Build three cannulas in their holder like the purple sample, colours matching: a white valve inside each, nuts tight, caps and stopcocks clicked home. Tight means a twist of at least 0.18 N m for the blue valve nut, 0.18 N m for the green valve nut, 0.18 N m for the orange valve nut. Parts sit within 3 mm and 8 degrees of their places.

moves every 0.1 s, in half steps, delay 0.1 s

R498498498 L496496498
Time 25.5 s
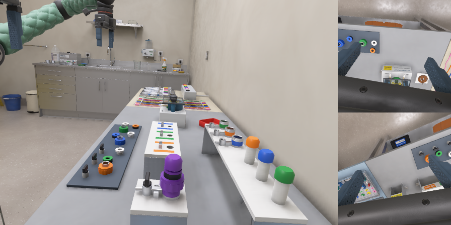C515 R416503351500600500515500599110e345467247 L424495503500600500515500599110e333443590

B502500503
B509500512
B517501525
B524501535
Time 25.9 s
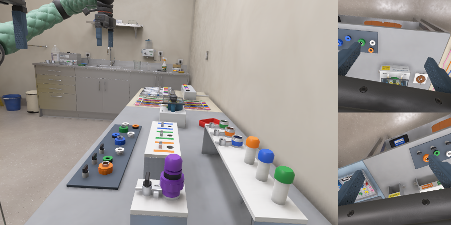C515 R421502355500600500511500599110e355467250 L424495507500600500511500599110e330443592

L504502502 B530502543
B535502550
B536502552
B535502551
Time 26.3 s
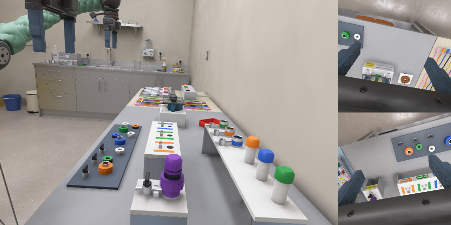C515 R443503375500600500498500600110e391467262 L425496526500600500498500600110e320443597

B531502544
B524502535
B517501526
B509501514
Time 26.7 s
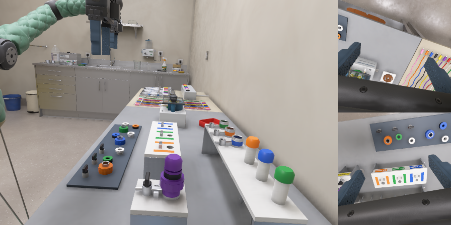C515 R457503394500600500487500599110e417467275 L423496542500600500487500599110e311443601

R495496495
hold
hold
hold
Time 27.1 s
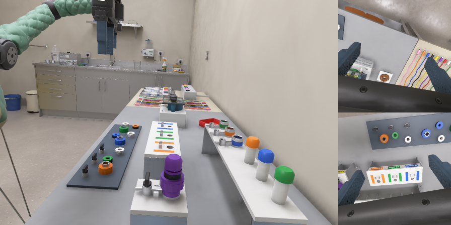C515 R457502394500600500487500599110e419467276 L422495542500600500487500599110e310443601

hold
hold
hold
hold
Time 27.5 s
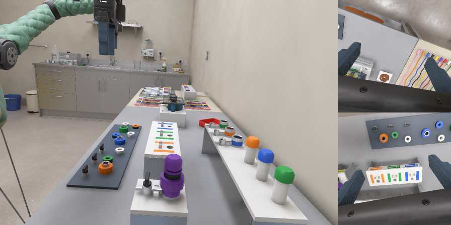C515 R458503395500600500487500599110e419467276 L423496543500600500487500599110e311443601

L497496497 E495500
R499498498 E474500
E446500
E423500
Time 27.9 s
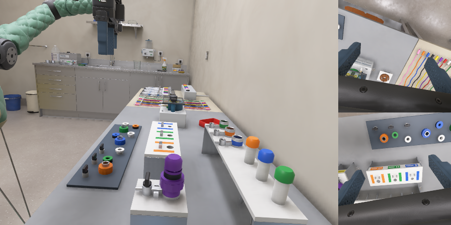C515 R457503394500600500487500599110e419467276 L423496543500600500487500599110e311443601

E421500
E441500
hold
hold
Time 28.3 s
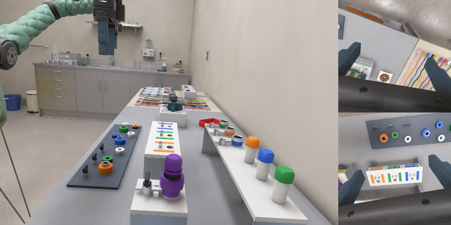C515 R457503394500600500487500599110e419467276 L423496543500600500487500599110e311443601

hold
hold
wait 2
R521508492500502500460
R549520488500502500460
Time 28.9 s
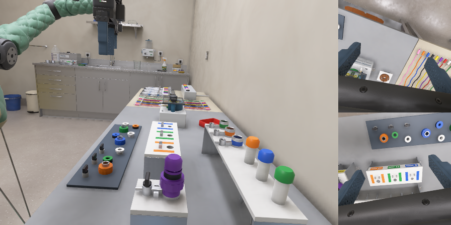C515 R458503394500600500487500599110e419467276 L423496543500600500487500599110e311443601

R577534481500504500460
R595540480500504500460e523524514
R602544477500504500474e524520518
R602542477500504498500
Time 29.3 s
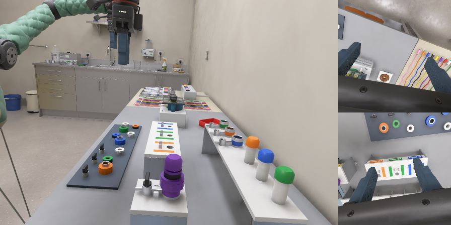C515 R475510391499600500489500599044e423472278 L423496543500600500487500599110e311443601

R602542477
R603542479502504498500
R606544477e533524531
R604544477500504498500e535522537
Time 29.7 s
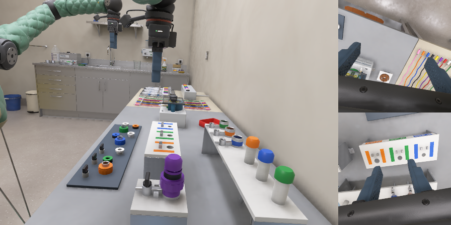C515 R494518387499600500492500600044e427476281 L423496543500600500487500599110e311443601

R602542477e538520543
R604544477500504498500e540524547
R603542479500504498500e541522551
R602542477500504498500
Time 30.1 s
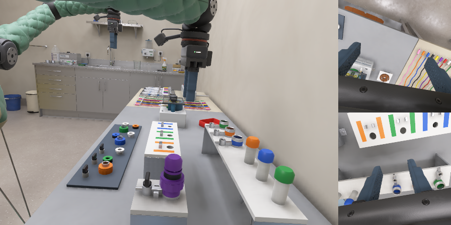C515 R519529382499600500495500600044e435481289 L423496543500600500487500599110e310443601

R603542479
R595538480500504498500
R573528484
R551518488500504498500
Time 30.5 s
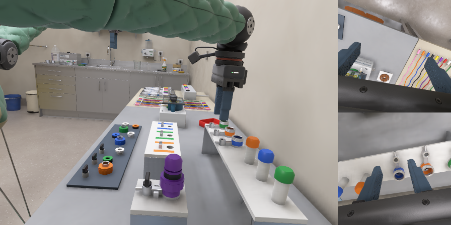C515 R539538378499600500497500600044e442486299 L423496543500600500487500599110e310443601

R525506492
R508500497
hold
hold
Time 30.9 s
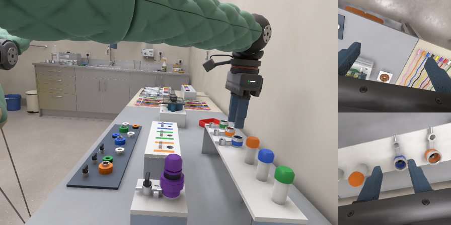C515 R544540377500600500499500600044e443487301 L423496543500600500487500599110e310443602

hold
hold
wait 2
R498496496
hold
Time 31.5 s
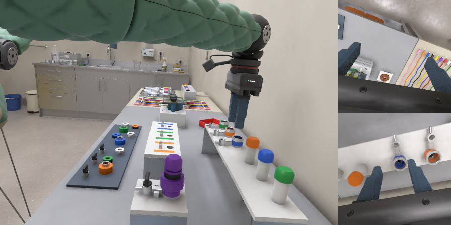C515 R545540377500600500499500600044e443487301 L423496543500600500487500599110e310443601

hold
hold
R506512503
R515530509
R519548510502502500500
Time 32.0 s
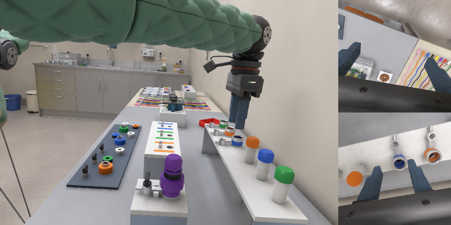C515 R546543378500600500499500600044e444488302 L423495543500600500487500599110e310443601

R515554507
R506550501e514524521
R500534498
R496514498
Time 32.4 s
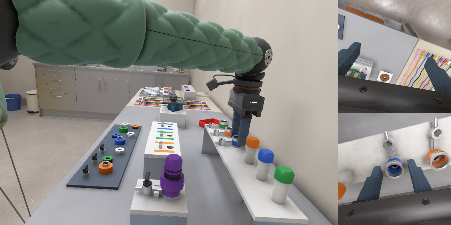C515 R549554379500600500500500600044e445492304 L423496543500600500487500599110e310443601

R496504498
hold
hold
R500498498500500500460
R498498498500500500460
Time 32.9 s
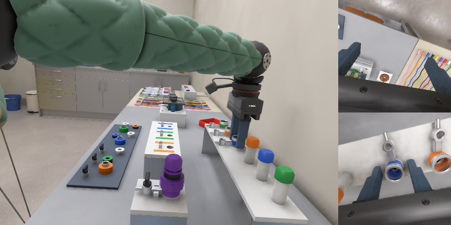C515 R548554379500600500500500600044e446493304 L423496543500600500487500599110e310443601

R498498498500500500460
R498496496500500500471
R498492496
R498472498
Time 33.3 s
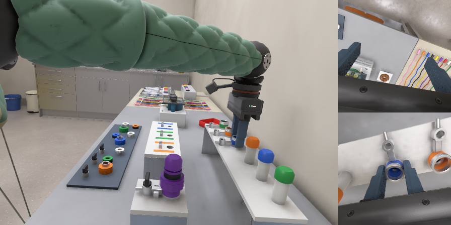C515 R548554379500600500500500600029e445492304 L423496543500600500487500599110e310443601

R498446498
R498418498
R498400498
R496404498
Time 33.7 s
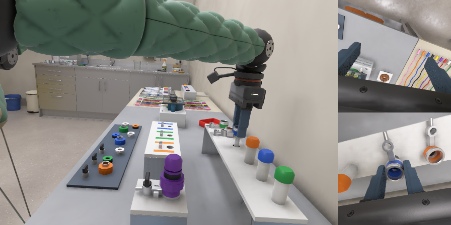C515 R548542379500600500500500600029e445487305 L423496543500600500487500599110e310443602

R494416501
R475444512
R452466528e498482504
R429480542e494486495
